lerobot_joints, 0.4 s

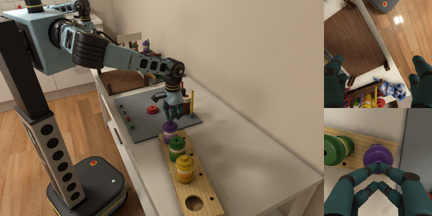R joints 71 114 -96 106 91 -65 -77, 253 -570 159, -1 0 -100, 38 93 0, 0, tips 19 -6 131, 19 8 131, -19 6 130, -19 -6 130. L joints 83 65 -75 125 -91 99 -172, 395 234 296, 4 3 -100, -62 78 0, 112, tips 19 66 131, 19 -66 131, -19 -66 131, -19 66 131. Torso joints 754. Base. Camera -314 -1065 707, 59 59 -55, 68 -73 -5
{"right_j1.pos": 71.0, "right_j2.pos": 114.3, "right_j3.pos": -96.4, "right_j4.pos": 105.8, "right_j5.pos": 91.1, "right_j6.pos": -65.3, "right_j7.pos": -77.0, "right_grip.pos": 0, "right_thumb_x.pos": 18.7, "right_thumb_y.pos": -6.4, "right_thumb_z.pos": 131.4, "right_index_x.pos": 18.6, "right_index_y.pos": 7.6, "right_index_z.pos": 131.4, "right_middle_x.pos": -18.6, "right_middle_y.pos": 6.2, "right_middle_z.pos": 130.3, "right_ring_x.pos": -18.6, "right_ring_y.pos": -6.1, "right_ring_z.pos": 130.0, "left_j1.pos": 82.8, "left_j2.pos": 65.1, "left_j3.pos": -75.4, "left_j4.pos": 125.1, "left_j5.pos": -90.6, "left_j6.pos": 98.7, "left_j7.pos": -172.1, "left_grip.pos": 100, "left_thumb_x.pos": 18.5, "left_thumb_y.pos": 66.1, "left_thumb_z.pos": 131.0, "left_index_x.pos": 18.6, "left_index_y.pos": -66.1, "left_index_z.pos": 131.0, "left_middle_x.pos": -18.6, "left_middle_y.pos": -66.1, "left_middle_z.pos": 131.0, "left_ring_x.pos": -18.6, "left_ring_y.pos": 66.1, "left_ring_z.pos": 131.0, "t1.pos": 753.7, "forward.pos": 0.0, "left.pos": 0.0, "turn_left.pos": 0.0}

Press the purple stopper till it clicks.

{"right_j1.pos": 71.1, "right_j2.pos": 118.8, "right_j3.pos": -94.9, "right_j4.pos": 117.2, "right_j5.pos": 88.2, "right_j6.pos": -66.7, "right_j7.pos": -69.3, "right_grip.pos": 11, "right_thumb_x.pos": 18.7, "right_thumb_y.pos": -18.0, "right_thumb_z.pos": 131.1, "right_index_x.pos": 18.6, "right_index_y.pos": 17.8, "right_index_z.pos": 131.1, "right_middle_x.pos": -18.6, "right_middle_y.pos": 18.2, "right_middle_z.pos": 131.3, "right_ring_x.pos": -18.6, "right_ring_y.pos": -18.1, "right_ring_z.pos": 131.0, "left_j1.pos": 83.2, "left_j2.pos": 65.1, "left_j3.pos": -75.1, "left_j4.pos": 125.2, "left_j5.pos": -90.1, "left_j6.pos": 99.1, "left_j7.pos": -172.0, "left_grip.pos": 100, "left_thumb_x.pos": 18.5, "left_thumb_y.pos": 66.1, "left_thumb_z.pos": 131.0, "left_index_x.pos": 18.6, "left_index_y.pos": -66.1, "left_index_z.pos": 131.0, "left_middle_x.pos": -18.6, "left_middle_y.pos": -66.1, "left_middle_z.pos": 131.0, "left_ring_x.pos": -18.6, "left_ring_y.pos": 66.2, "left_ring_z.pos": 131.0, "t1.pos": 750.7, "forward.pos": 0.0, "left.pos": 0.0, "turn_left.pos": 0.0}
